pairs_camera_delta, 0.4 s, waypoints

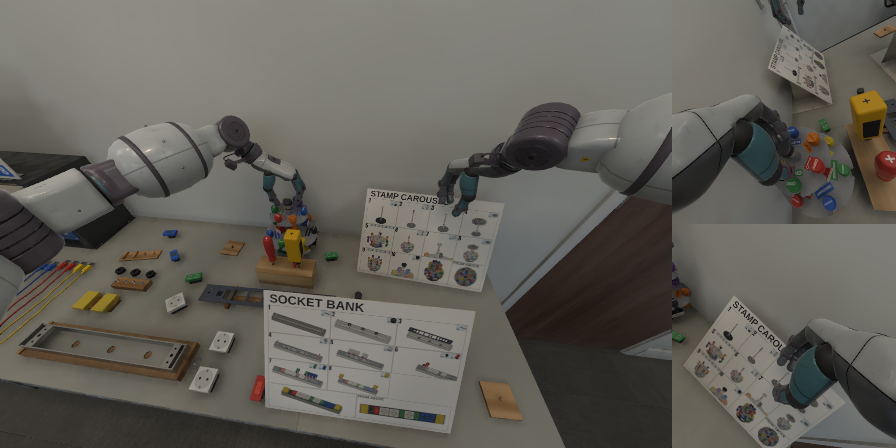R 317 -55 613, 0 75 66, -8 -66 75, 35, tips 21 30 153, 34 86 155, 9 86 155. L -169 -81 758, 0 74 67, -97 16 -17, 41, tips 20 -28 153, 34 -89 155, 9 -90 155. Base. Head 0 42. Camera 1458, 0 -74 -67

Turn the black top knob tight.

R: position x=+0 y=+0 z=+0 grip=+1 thumb thumb_x=+0 thumb_y=+0 thumb_z=+0 index index_x=+0 index_y=+0 index_z=+0 middle middle_x=+0 middle_y=+0 middle_z=+0 | L: position x=-14 y=-24 z=-31 rotation rx=-0.2 ry=-2.6 rz=-2.4 grip=-1 thumb thumb_x=+0 thumb_y=+0 thumb_z=+0 index index_x=+0 index_y=+0 index_z=+0 middle middle_x=+0 middle_y=+1 middle_z=+0 | base forward=+0 left=+0 turn_left=+0.0
